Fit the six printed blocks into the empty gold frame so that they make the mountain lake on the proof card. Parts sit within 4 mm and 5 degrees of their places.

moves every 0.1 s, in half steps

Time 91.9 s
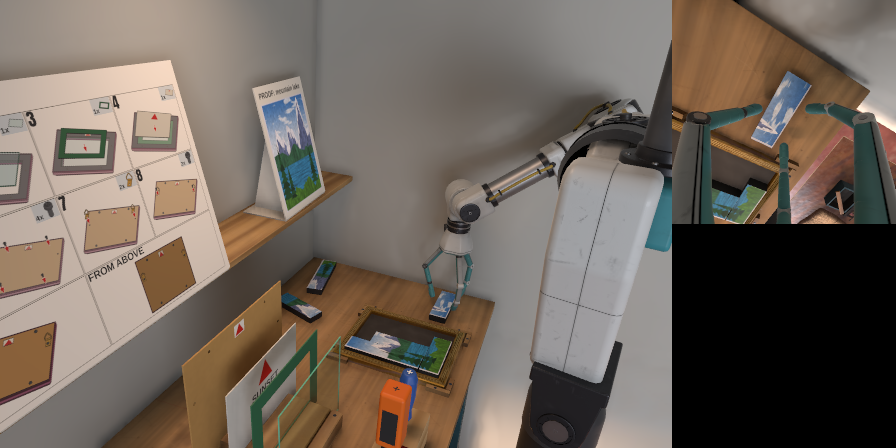C524 R582687544501600500590499456074t500456699i538522699m462522699e650560514

R500534498
hold
hold
hold
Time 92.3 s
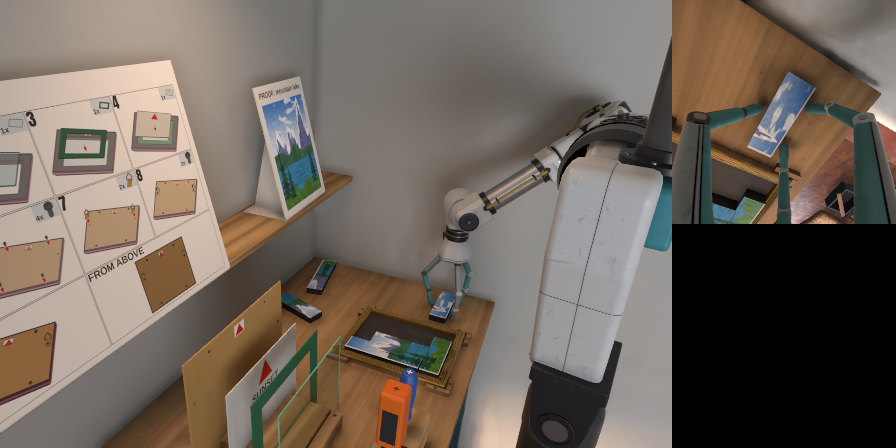C524 R582692544501600500590499456074t500456699i538522699m462522699e647561515

hold
Rt500506500i495497500m505497500
Rt500511500i490494500m510494500
Rt500512500i490494500m510494500
Rt500512500i490494500m510494500
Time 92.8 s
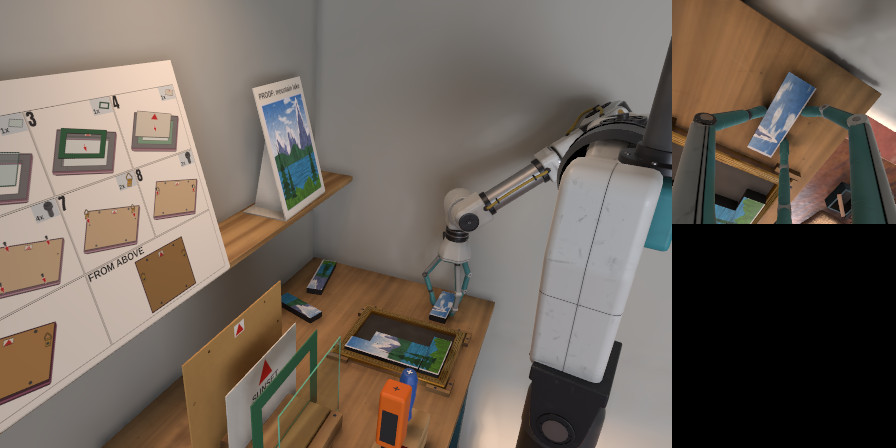C524 R582692544501600500590499456057t500464700i530518700m470518700e647561515

Rt500499500i501500500m510493500
Rt500502499i498497499m502497499
Rt500507498i494494498m504494498
Rt500515497i488492497m506494497
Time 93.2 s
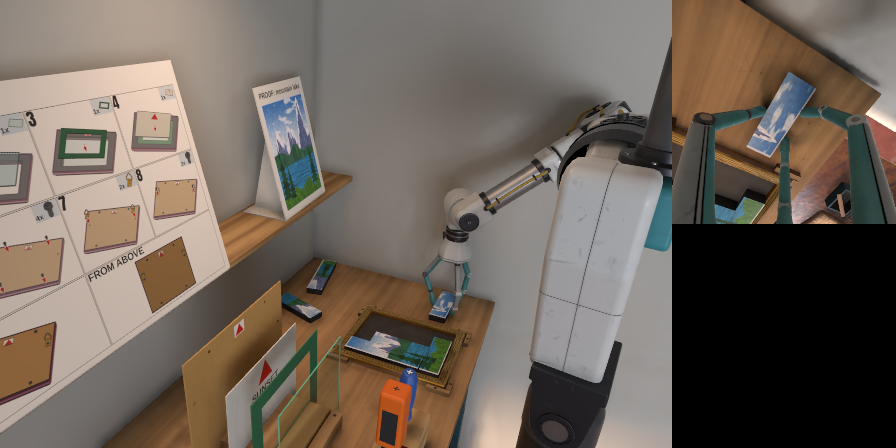C524 R582692544501600500590500456054t500464700i527517699m474517699e647561515

R501482496t500516497i488491497m509491497
R499456496500502500500i491491498m509491497
R488438490500522502500t500513497i495490498m508490497
R465434481500556502500m507489497
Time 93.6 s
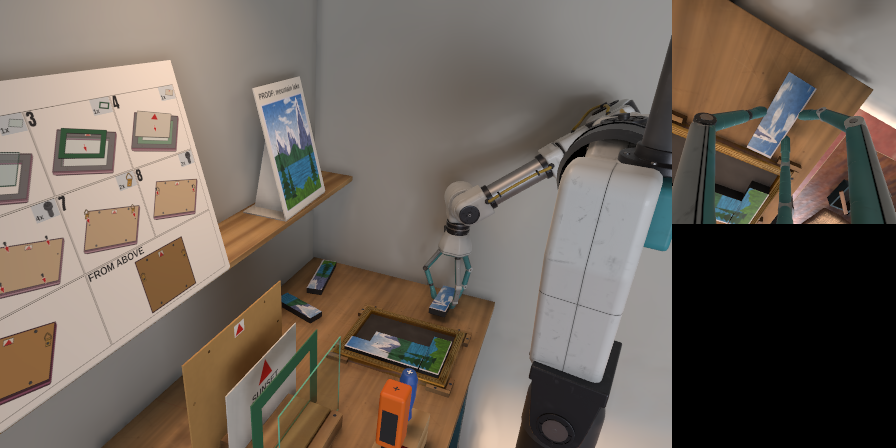C524 R582687544500600500589500454050t500465699i523517699m476517699e650560514

R444446471500588500500
R431466466500606500500i496490498m505489498e467498518
R427482465500614500500e454502523
R427492465500616500500i491492497m509492497e448500524
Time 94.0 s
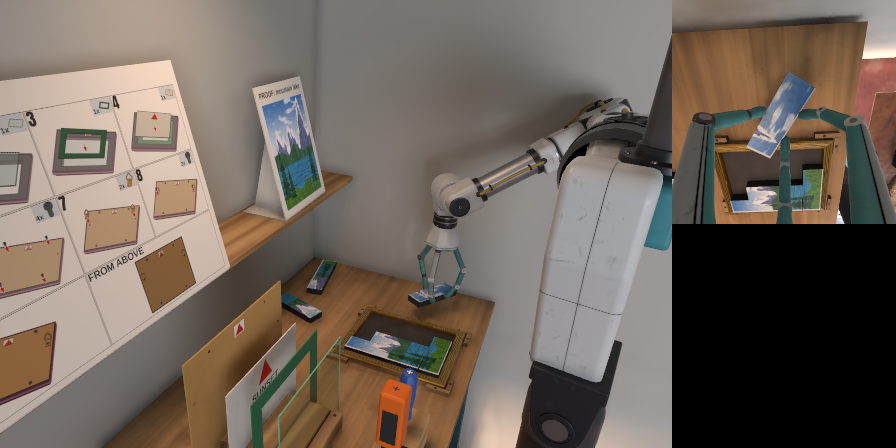C524 R570681539500600500546500411050t500464699i524516699m476516698e647559515

R427494465500618500500e446506522
R427496465500618500500e440502524
R427496465500618500500e439504522
R427496465500618500500i494491498m506491498e439506520
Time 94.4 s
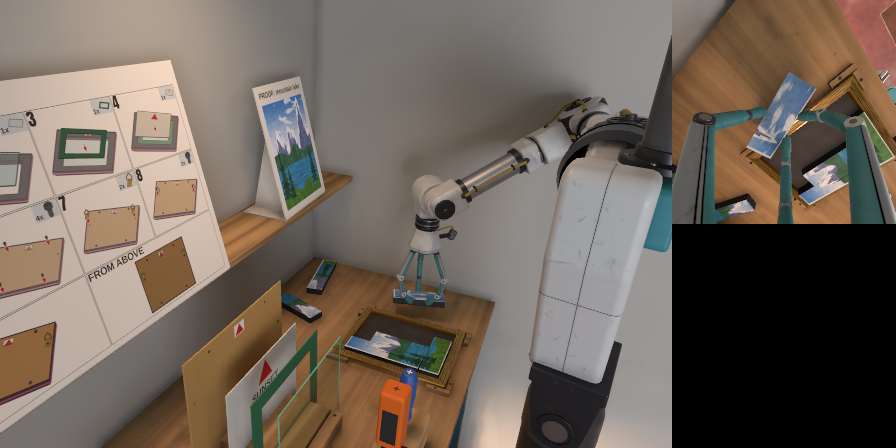C524 R558681534500600500481500402047t500464699i521517698m479517698e637560519

R427496465500618500500
R428498463500618502500
R426498463500618502500
R428498463500618502500i495490498m505490498
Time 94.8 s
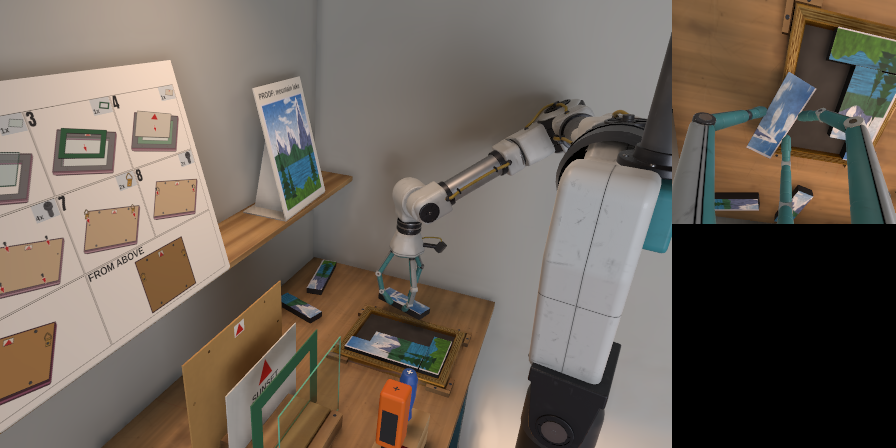C524 R546681528500600500424500435047t500464699i521517698m479517698e627562522

R427496465500618500500
R427498465500618500500e436514508
R427498467500618500500e434514506
R429502465500616502500e433514505
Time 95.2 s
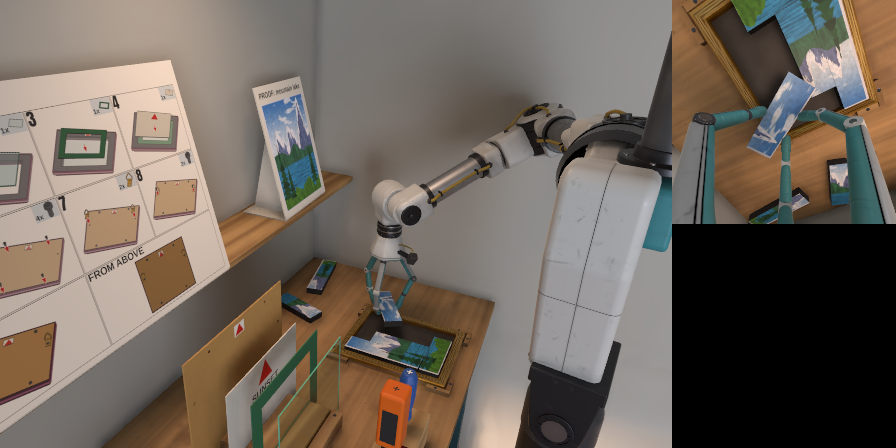C524 R536681524501600500401501487047t500464699i522517698m478516698e616564523

R436506469500604502500i496489498m504490498
R449514474500584502500
R465514481500558502500
R483510487500532500500
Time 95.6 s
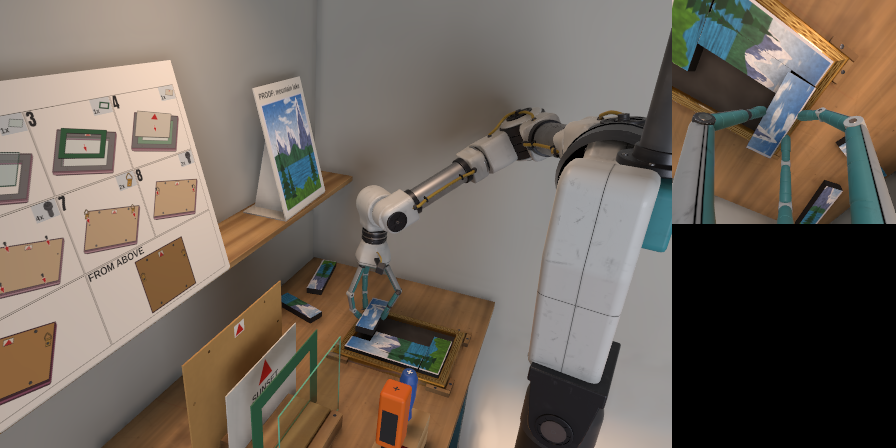C524 R526683519500600500408500538047t500464699i522516698m478516698e607567523

hold
R499498496
hold
Rm503489499
hold
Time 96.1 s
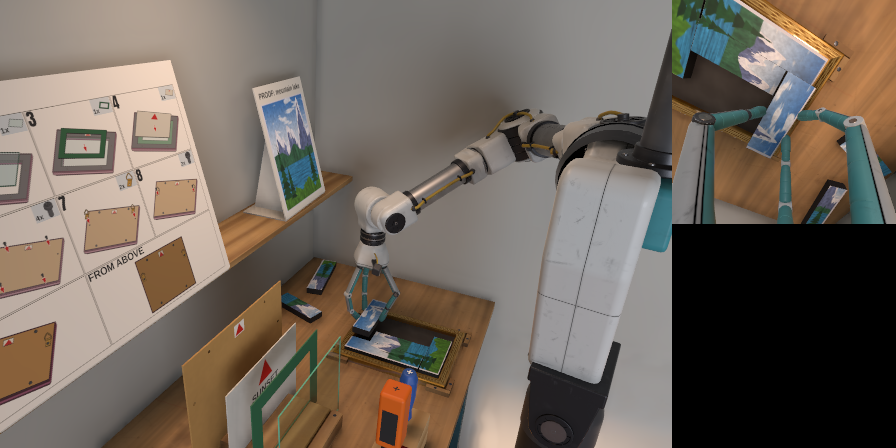C524 R525684519500600500410500543047t500464699i522516698m478516698e606568523

hold
R502496498i497490498
hold
hold
R502506498500498498500i498489499
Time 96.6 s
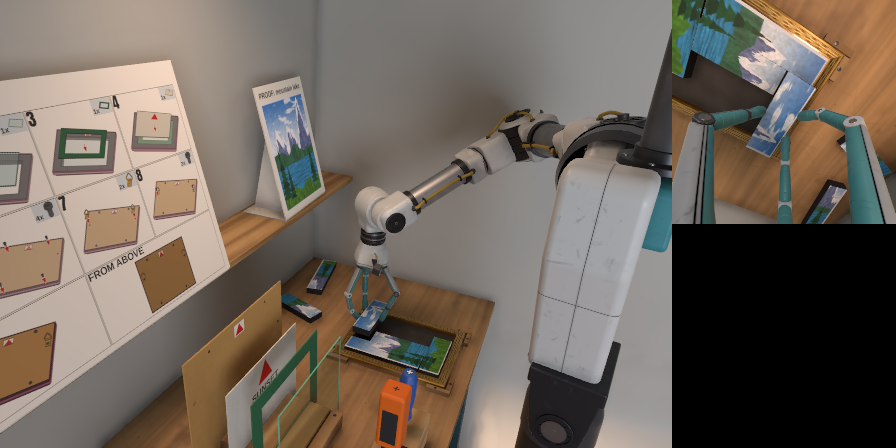C524 R525684519500600500410500543047t500464699i522516698m478515698e607568523

R502514500
R502520498
R500518498500498498500
R501512496
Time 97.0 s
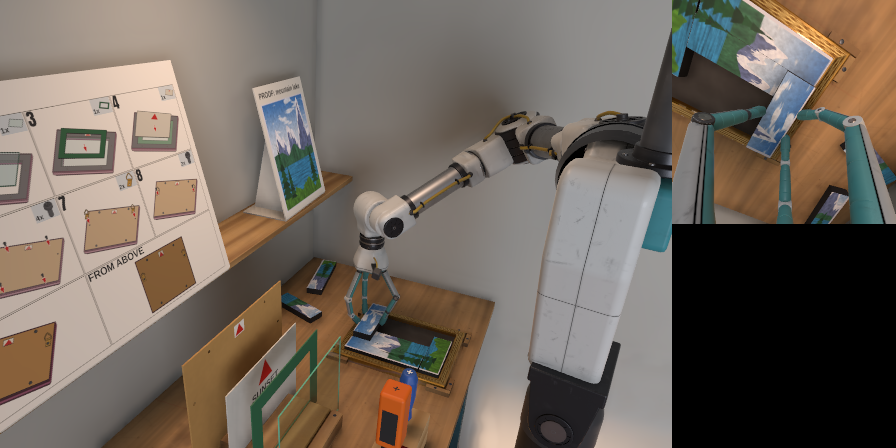C524 R526687519501600500409501542047t500463699i522515699m478515698e605569523

R500508498
R500508498
R500510500i498490498m502489498
R498510502
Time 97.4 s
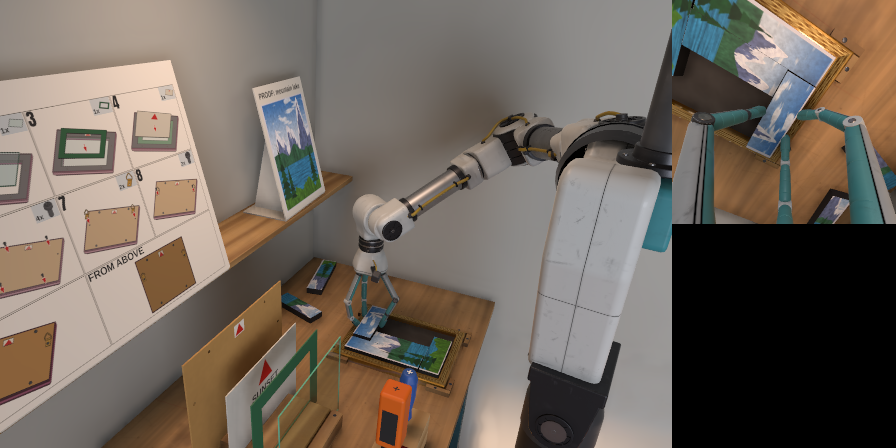C524 R526689519502600499409502542047t500463699i522515698m478515698e604570523

R498506502
R498502502
hold
R500498500
hold
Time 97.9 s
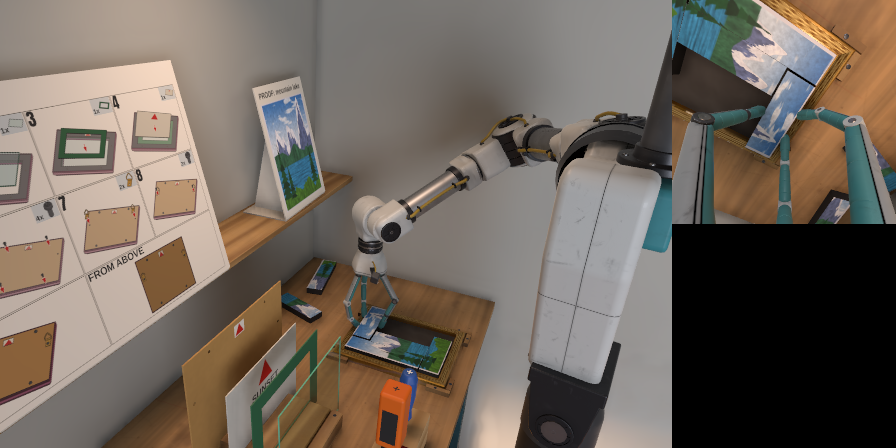C524 R525690520502600500409502542047t500463699i522515698m478514698e604571523

hold
R500498498t500512498i498493499m501493499
R500500498t500504500i500498500m500498500
Rt500499500i501500500m499500500
Rt500499500i501501500m499501500
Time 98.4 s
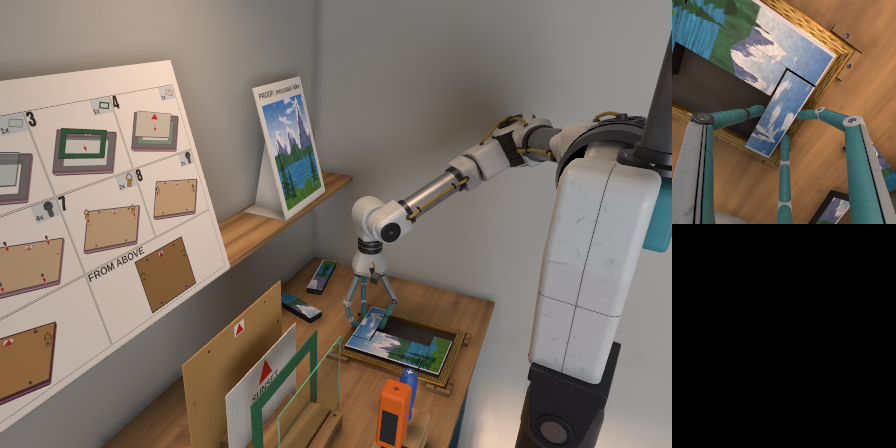C524 R525690520502600500409502542049t500461700i523515699m478515698e603571523

Rt500499500i502501500m498501500
Rt500499500i503501500m497501500
Rt500495499i508504500m493503500
Rt500491500i515507501m488506501
Rt500494500i517508501m489505501
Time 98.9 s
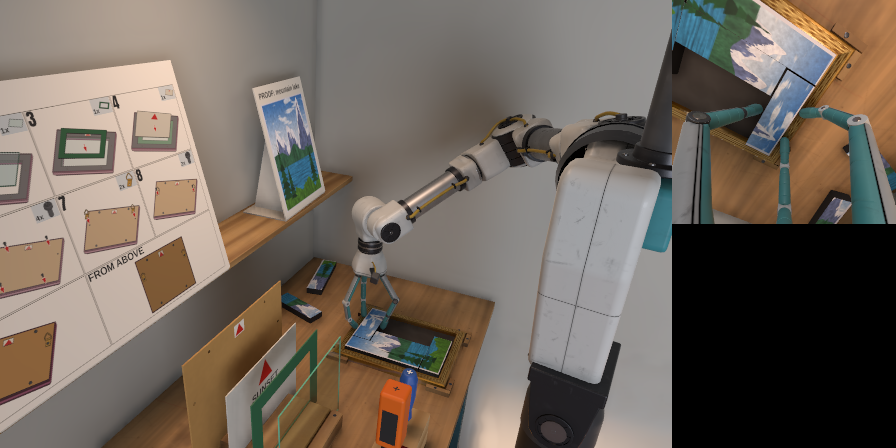C524 R525690520502600500409502542064t500455699i530519698m471518698e603571523

Rt500499501i515506501
R501486496t500503500i510504500m495502500
R501462496t500504500i506502500m498501500
R483438506503504505500i500499500
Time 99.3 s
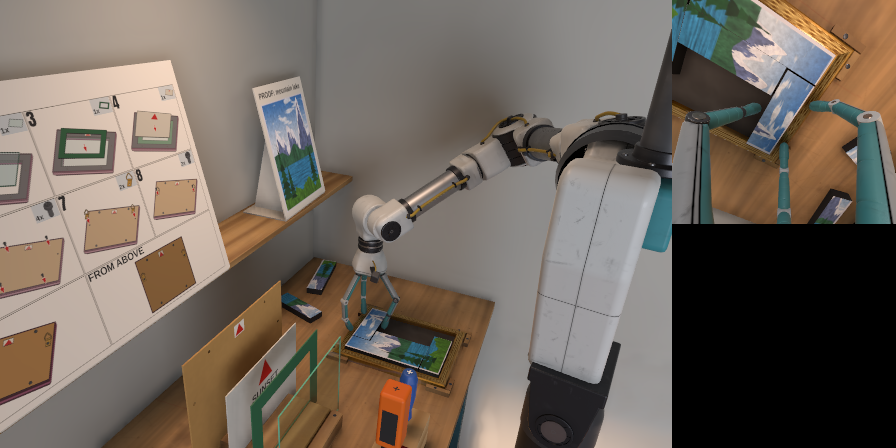C524 R525689520502600499409502542080t500455699i545525699m463522699e604570523

R448430526509510514500i494497500e501476504
R410442547516518525500i493497500e484486502
R380464561520522534500e469504499
R366484571521524540500e464518496
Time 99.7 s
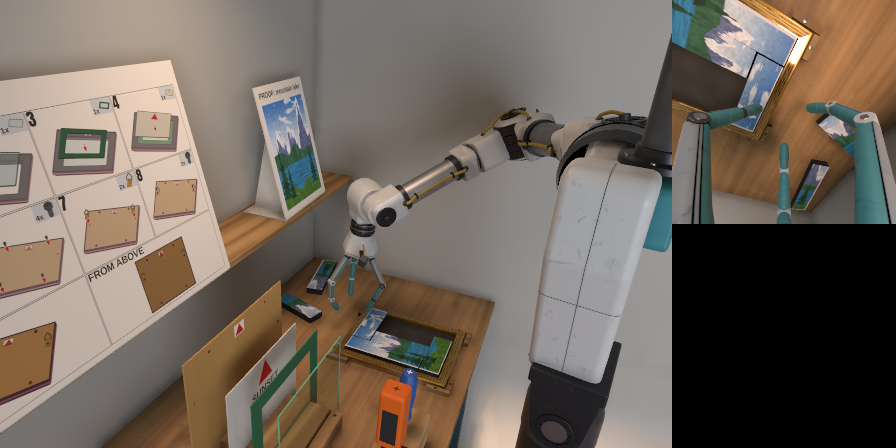C524 R513679527491599507413489549075t500456699i539522699m463522699e603568523

R362494572522524542500
R363498573520524545500
R364500571518524545500
R375502567516522544500
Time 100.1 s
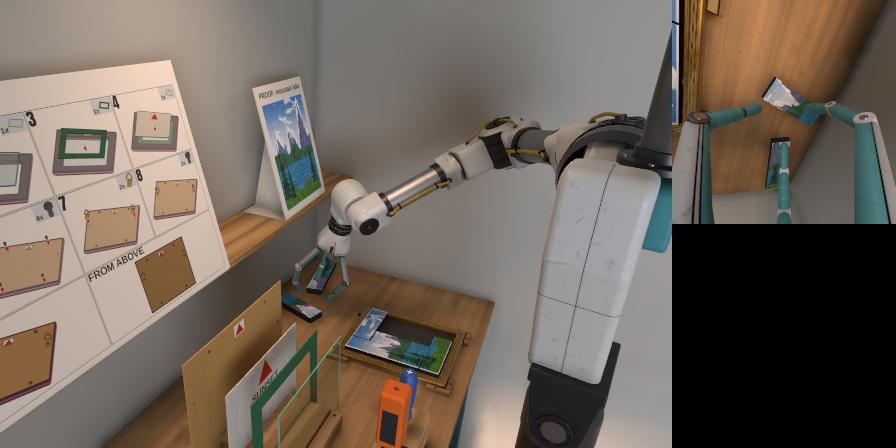C524 R489678540470593520426464557075t500456699i538522699m463522699e595573522

R397502554514518536500e459546482
R428500536510512526500e470534486
R459498519e484518491
Re495510495
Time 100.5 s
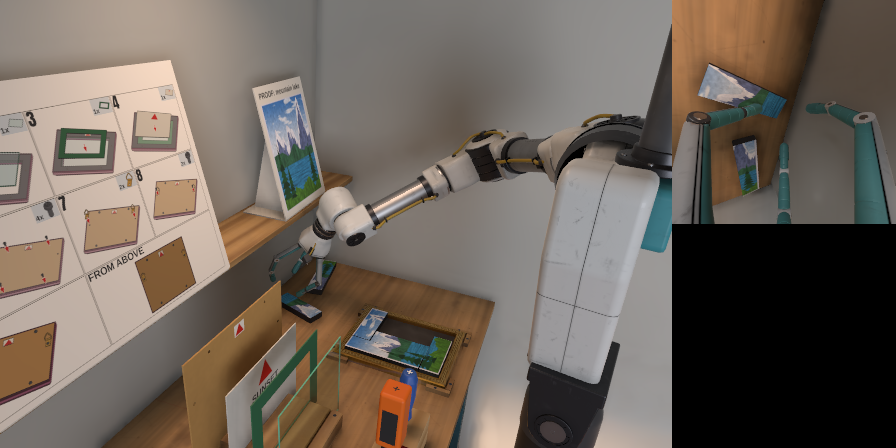C524 R473678548457586528438449560075t500456699i538522699m463522699e589579519

hold
hold
hold
Rt500506500i495497500m505497500
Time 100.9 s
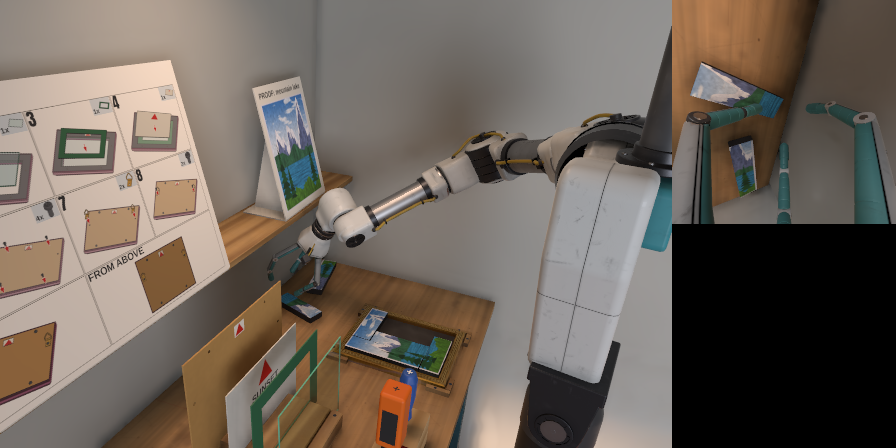C524 R473678549456585528439448560075t500456699i538522699m463522699e589580519

Rt500502502i496498501m504498501
Rt500509499i496498501m504498501
Rt500509499i496498501m504498501
Ri495497501m504497501
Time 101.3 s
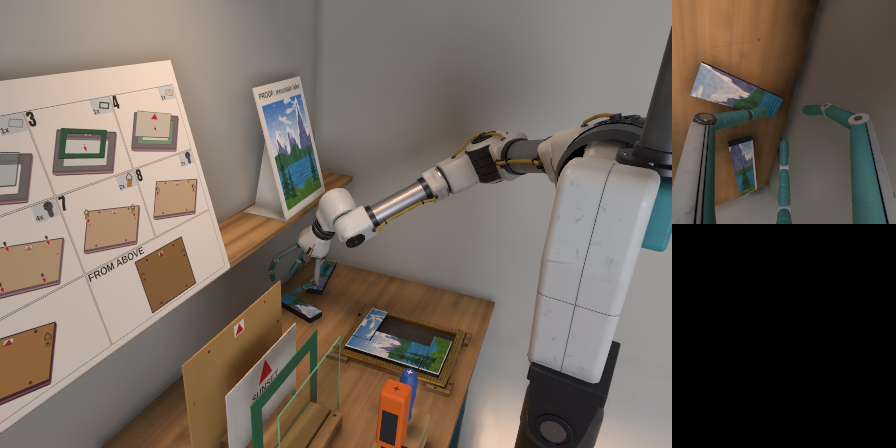C524 R473678549456585528439448560059t500467699i533519700m468519700e589580519

Rt500509498i495497500m505497500
Rt500508498i495497500m505497500
Rt500508498i494497499m506497499
Rt500508498i495497500m505497500
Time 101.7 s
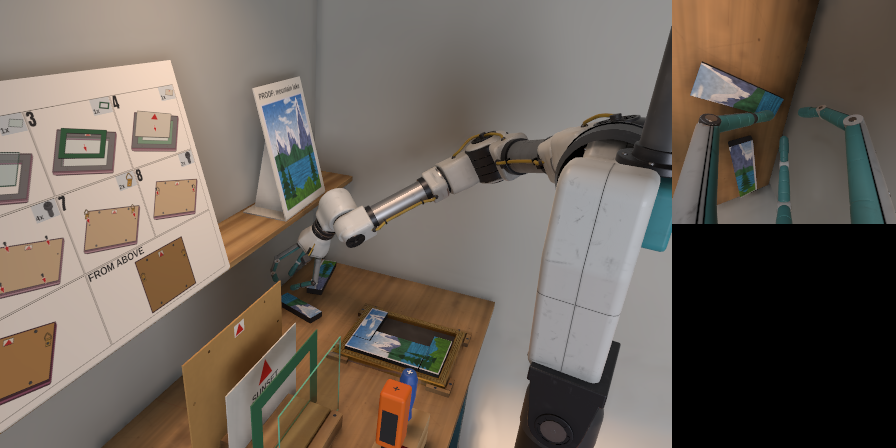C524 R473678549456585528439448560043t500477697i526515700m474515700e589580519

Rt500508498i495497500m505497500
Rt500508498i495497500m504497500
Rt500508498i495497500m505497500
Rt500508497i495497499m505497499
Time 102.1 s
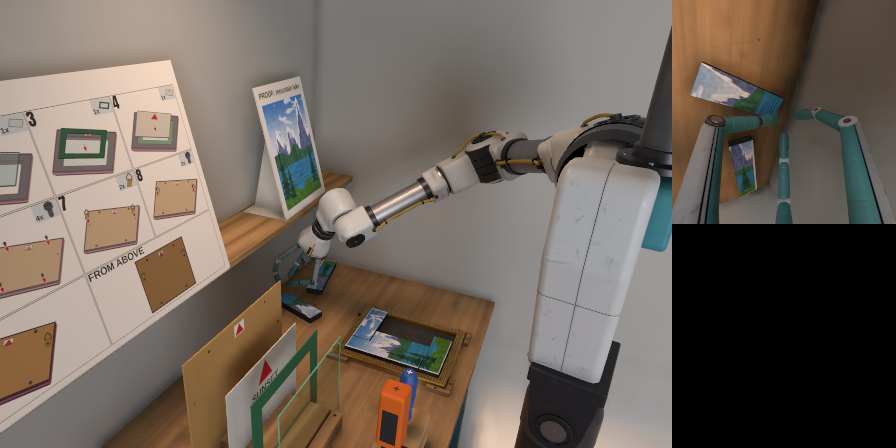C524 R473678549456585528439448560029t500486694i521512700m479512700e589580519

Rt500508497i495497499m505497499
R496506499t500508497m504498500
R489522505t500508497
R479540509t500507497i499499500
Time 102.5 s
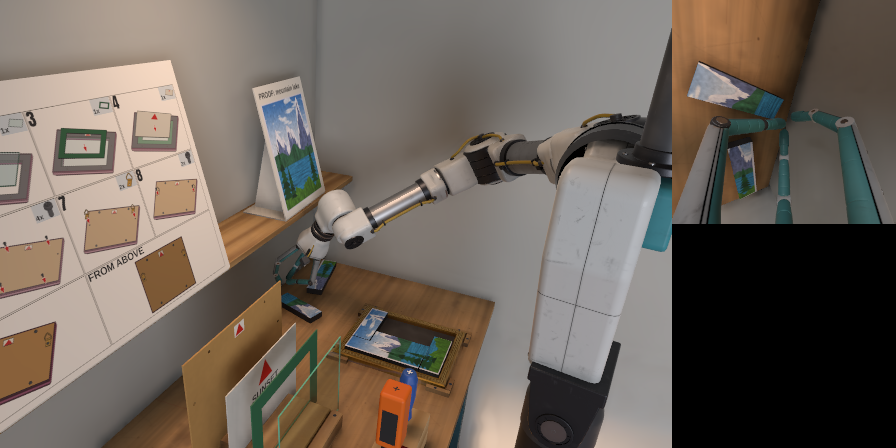C524 R472681550456585528439448560013t500498690i516509699m484509700e588581519

R472556512t500507498
R476560511t500506498
R485556505t500505498
R494544501502500502500t500506498e478526484
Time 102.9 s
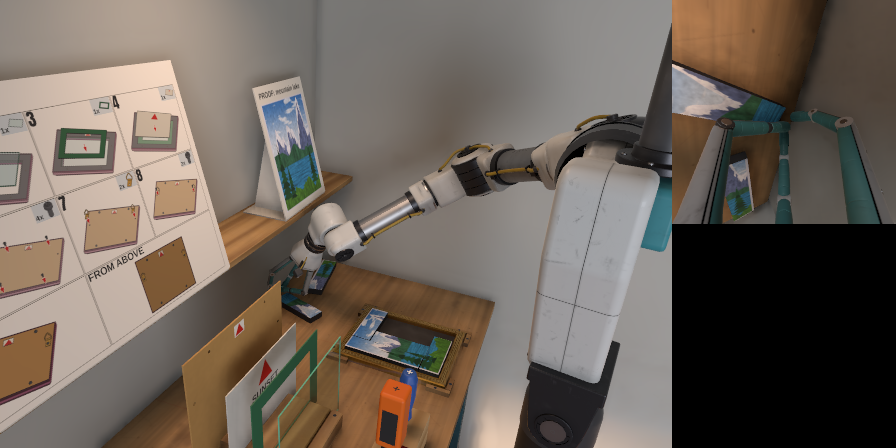C524 R468689551456585528439449560014t500504688i516509699m485509700e581586515

R502534498
R505522493t500505499
R512510487500500500500t500505499
R520502479498500498500t500505498
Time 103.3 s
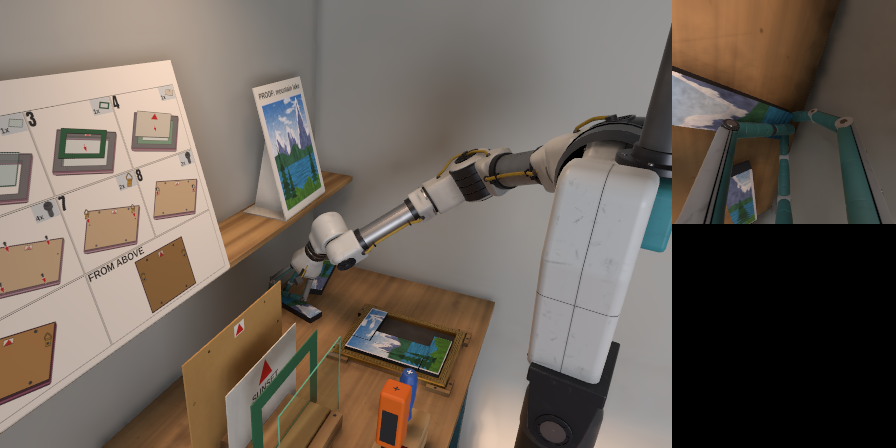C524 R469694551456585529439448560019t500512686i516509699m485509700e580589514

R530496471497500495500t500505498
R538494461493500487500t500505498
R547492453487500480500t500505499i499500501
R550490448484500473500t500505498
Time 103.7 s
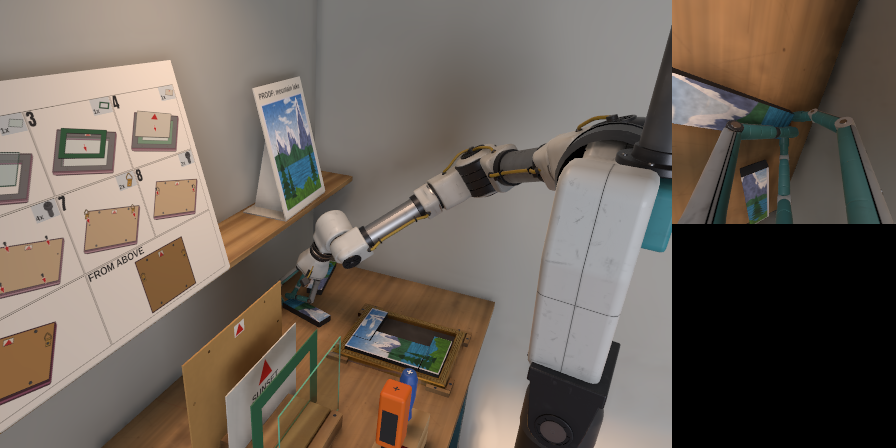C524 R474694546460588526437453562023t500517684i516509699m485509700e583587516

R552490448481500469500t500505498e488462511
R543490454481500471500t500505497i500500499e479466507
R535492464484500475500t500505498e476472503
R523490474487500480500t500505498
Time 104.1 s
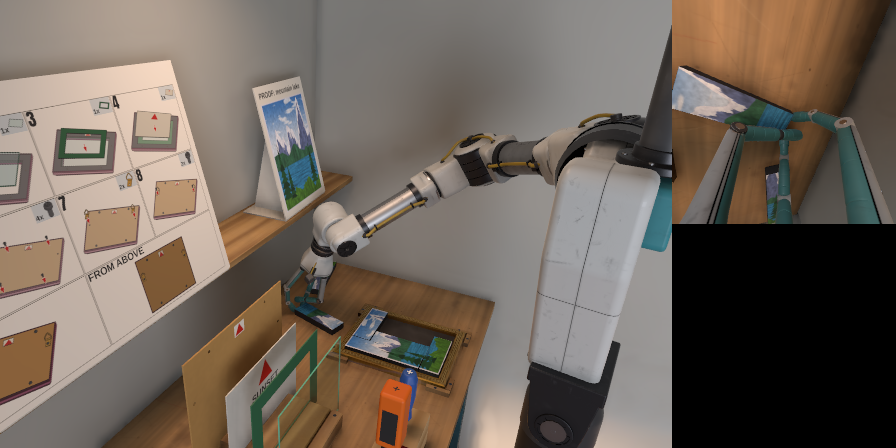C524 R483694537476596516430471566027t500525680i515509699m485509700e582581517

R512484487t500504498
R503472495t500505498
R500456498t500505498
R502454498t500505498
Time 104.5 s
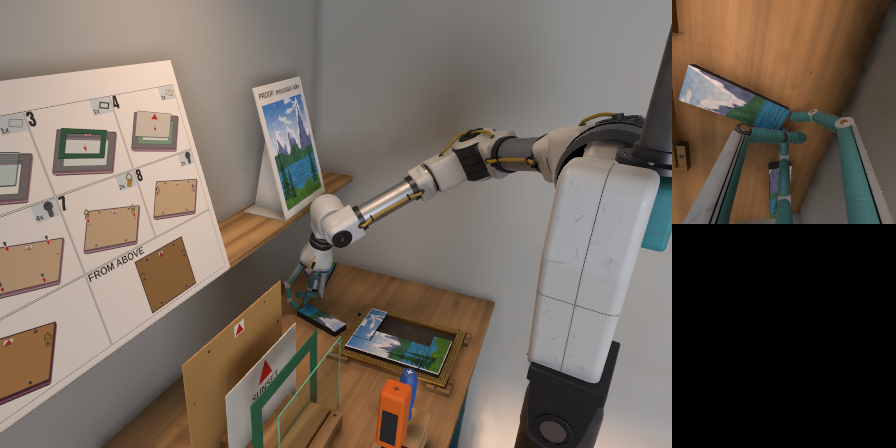C524 R484689537479597514429476566031t500531678i515509699m485509700e581578518

Rt500504498
R499482496
Rt500501499
hold
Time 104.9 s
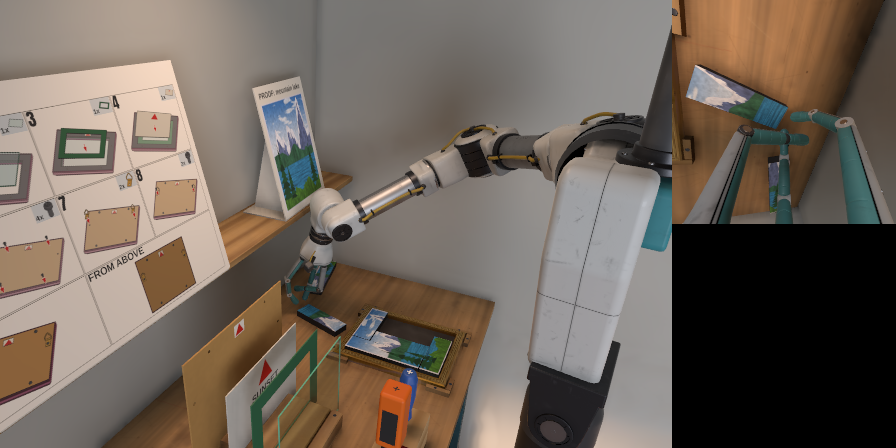C524 R484687536480597514429476566033t500534676i515509699m485509700e582576519

hold
R505480493502486498500t500467519i496497500m504497499
R508466490503470493500t500451523i501500500m499500499
R512462481505442485500t500448519i507503501m494503500
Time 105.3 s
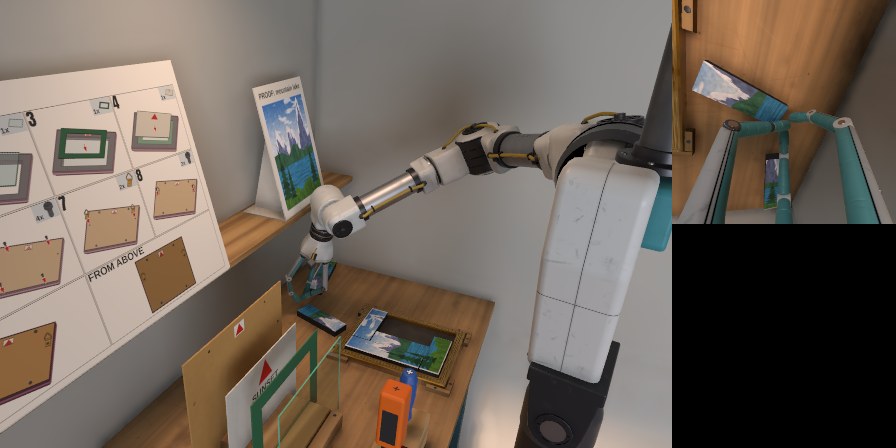C524 R484685536480597513425476562011t500505693i513508699m487508699e583575519

R517470474507418478500t500465506i513507500m487507500e491464504
R520482469509398475500t500477501i515509500m485509500e482468502
R521490467507388474500t500482500i515509500m484509500e482472500
R523496466505386474500t500486500i513508500m487508500e483482498
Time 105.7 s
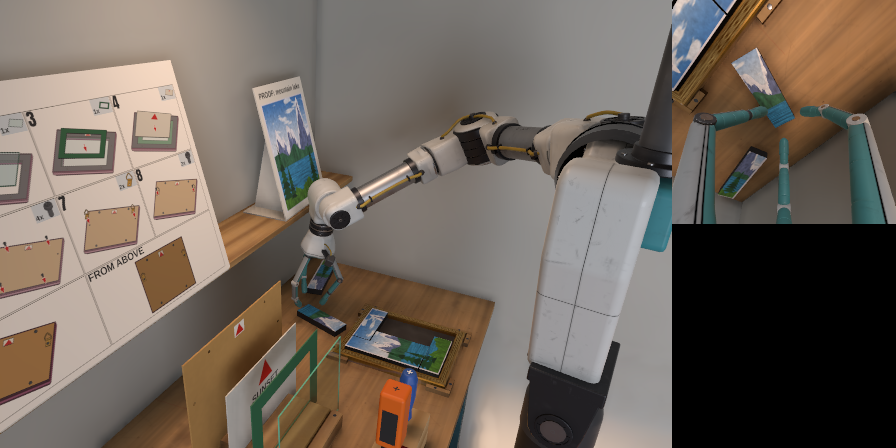C524 R488681531488599508401487508062t500462699i532518700m468519699e581570520

R523498466501384477500e479486497
R523502466500386480500e481490496
R521500467498390480500e478492495
R518502471497406484500e485496495
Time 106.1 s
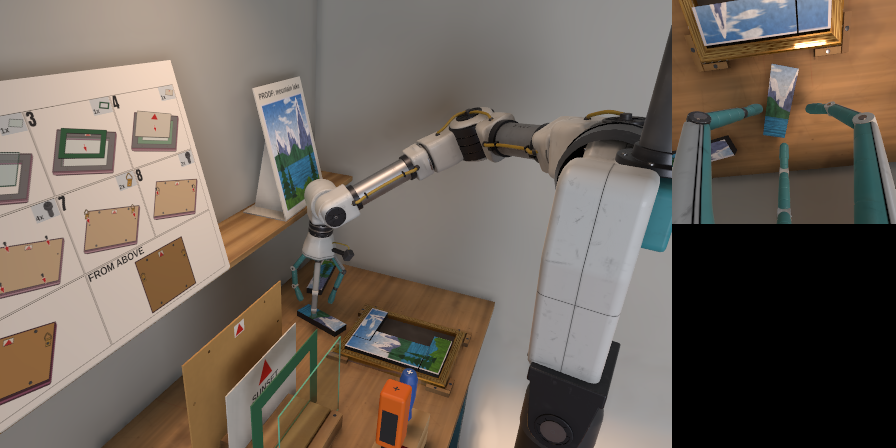C524 R493682525496600502415498447074t500457699i538522699m462522699e578567519

R514500479495426489500e483498496
R509500486496456493500
hold
hold
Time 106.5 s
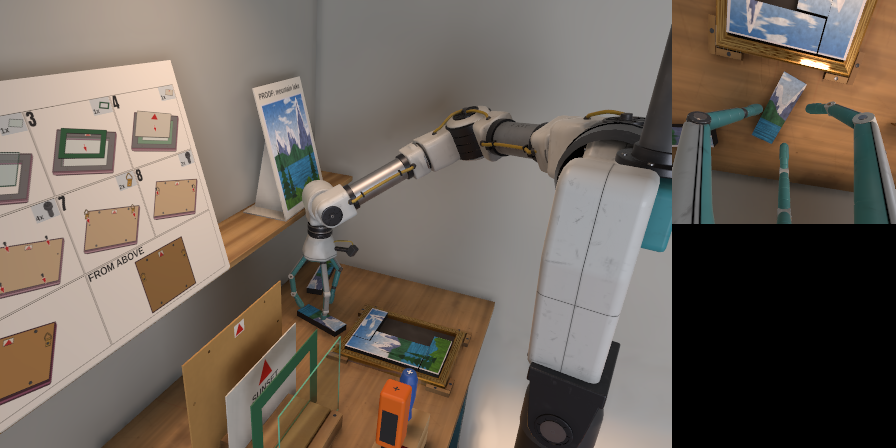C524 R494682523500600500431500427074t500457699i538522699m462522699e576567519

R502496498500498500500
hold
hold
hold
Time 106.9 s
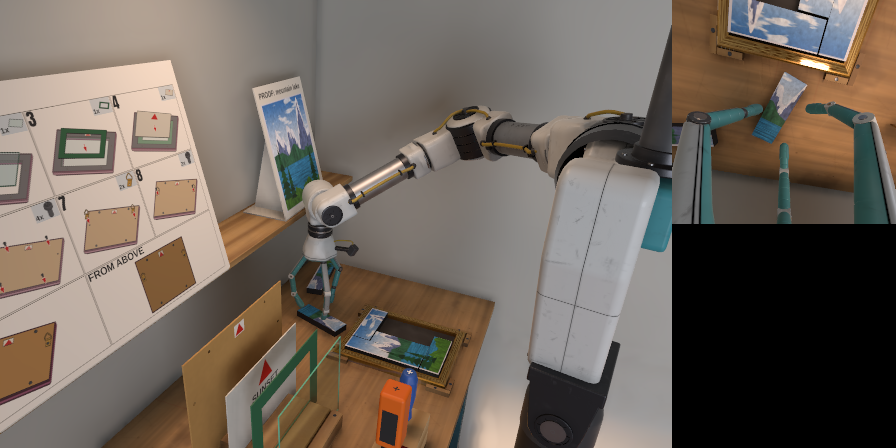C524 R494682524500600500432500427074t500457699i538522699m462522699e576567519

R502520498
R502544500500498500500
R502558500
R502552500
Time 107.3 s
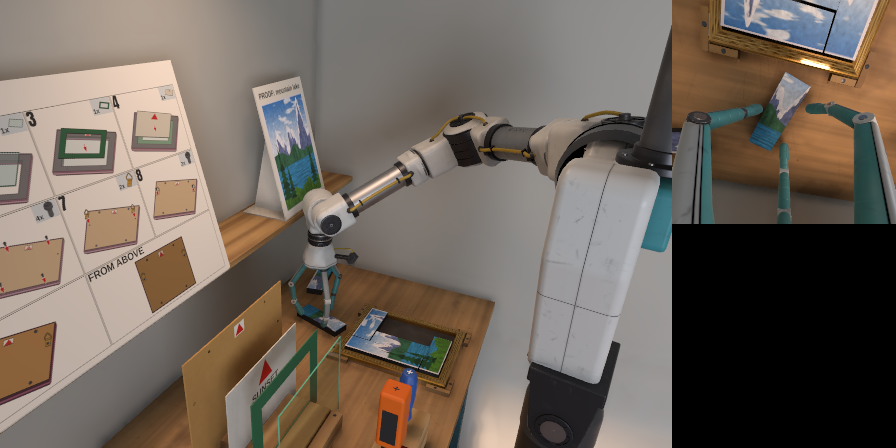C524 R494688524500600499433500426074t500457699i538522699m462522699e575570518

R502532500
hold
hold
hold
Rt500503500i498499500m502498500
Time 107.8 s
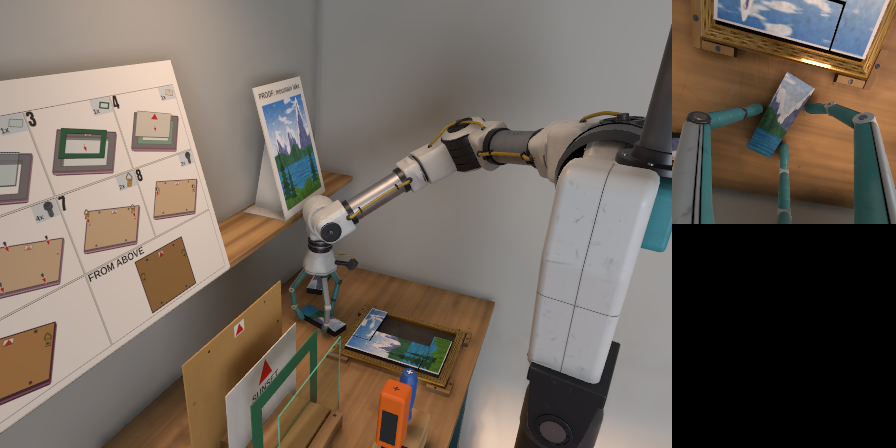C524 R495692524500600500433500426074t500457699i538522699m462522699e574573517

Rt500508500i493496500m507496500
Rt500512500i490494500m510494500
Rt500512500i490494500m510494500
Rt500498500i495497500m510494500
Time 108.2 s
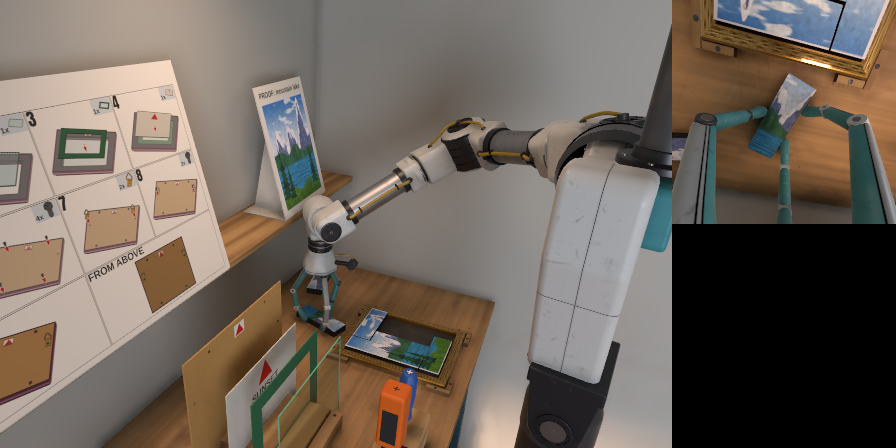C524 R495692524500600500433500426057t500465700i530519700m471519700e574573517

Ri502500500m510493500
Rt500504499i498497499m501498499
Rt500513498i492495498m501497498
Rt500519497i486492497m504495498
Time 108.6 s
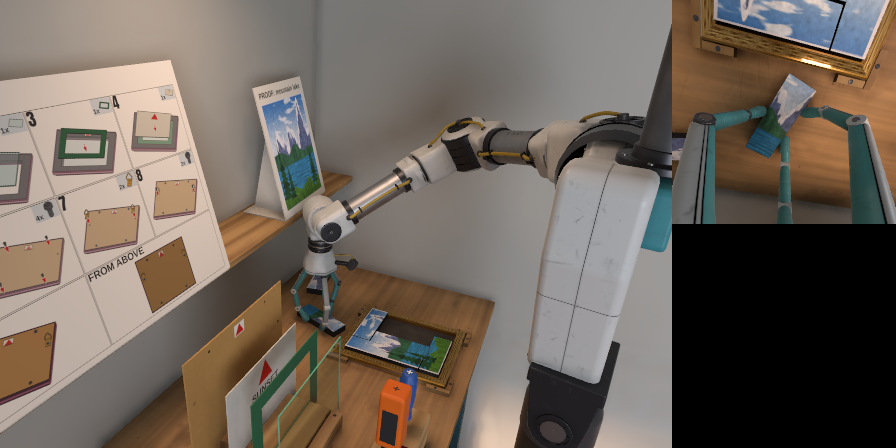C524 R495692524500600500433500426054t500464700i528518699m475517699e574573517

Ri488490497m508492497
R501492496i492488497m509490497
R501470496t500513497i495486497
R505444497502508500500m507490498
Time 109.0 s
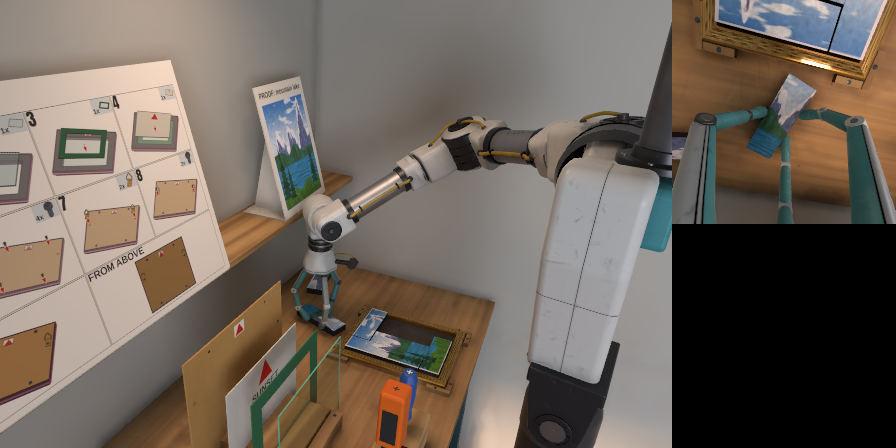C524 R495690524500600500433500426050t500465699i525517699m477517699e574572517

R527432494502538500500i496487498m505490498e541462520
R553438488500574500500e565464525
R575458485500602500500m503490498e575474524
R580474484500614500500e584486520
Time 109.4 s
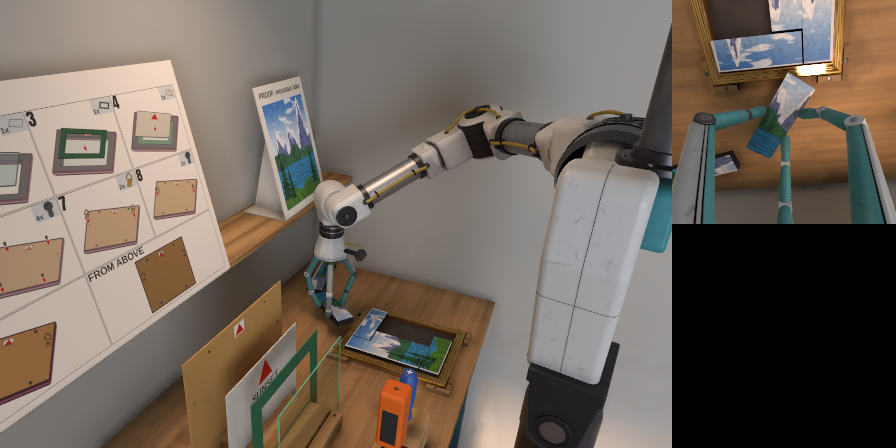C524 R503681523500600500409500458050t500464699i525516699m477516699e583566521

R582486484500618500500e577496516
R582494482500620500500i489492497m509492497e583498512
R582496482500620500500
R582498484500620500500
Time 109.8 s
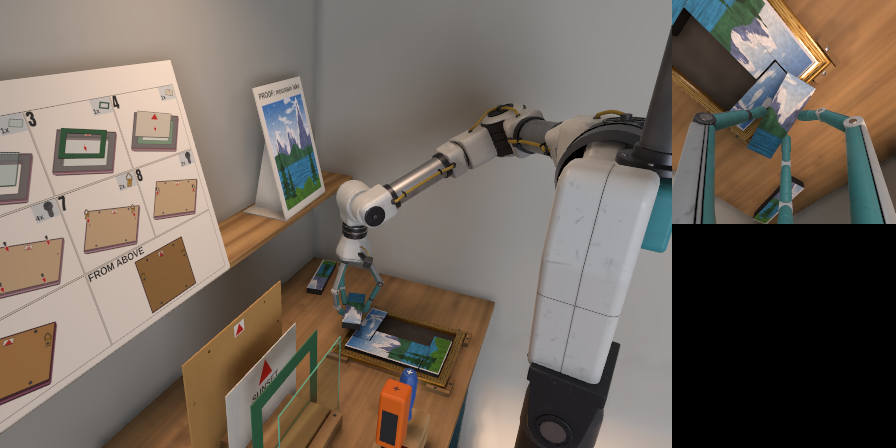C524 R516681520500600501403500524047t500465699i521517698m479517698e596565523

R582496484500620500500i494491498
R582498484498620500500
R582498482498620500500i496490498m506490498e582498498
R582498484500620500500
